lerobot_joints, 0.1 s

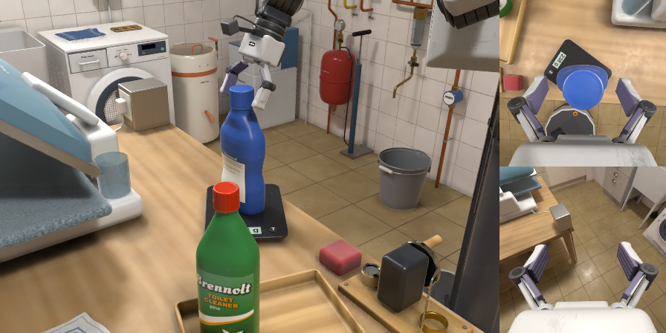R joints 162 16 125 132 -25 15, 606 -226 449, 80 38 -46, 44 -90 2, 96. L joints 155 45 124 -104 -51 -65, 478 497 258, 27 39 -88, 82 -58 0, 96. Torso joints 788. Camera 159 1383 589, 29 -85 -45, -95 -32 0
{"right_j1.pos": 161.9, "right_j2.pos": 16.1, "right_j3.pos": 124.6, "right_j4.pos": 131.9, "right_j5.pos": -25.3, "right_j6.pos": 15.3, "right_grip.pos": 100, "left_j1.pos": 154.6, "left_j2.pos": 45.5, "left_j3.pos": 123.9, "left_j4.pos": -103.9, "left_j5.pos": -51.3, "left_j6.pos": -65.0, "left_grip.pos": 100, "t1.pos": 787.9}

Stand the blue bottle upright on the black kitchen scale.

{"right_j1.pos": 162.0, "right_j2.pos": 16.2, "right_j3.pos": 124.7, "right_j4.pos": 131.9, "right_j5.pos": -25.3, "right_j6.pos": 15.2, "right_grip.pos": 100, "left_j1.pos": 157.4, "left_j2.pos": 44.7, "left_j3.pos": 125.0, "left_j4.pos": -101.3, "left_j5.pos": -52.2, "left_j6.pos": -66.3, "left_grip.pos": 100, "t1.pos": 788.0}
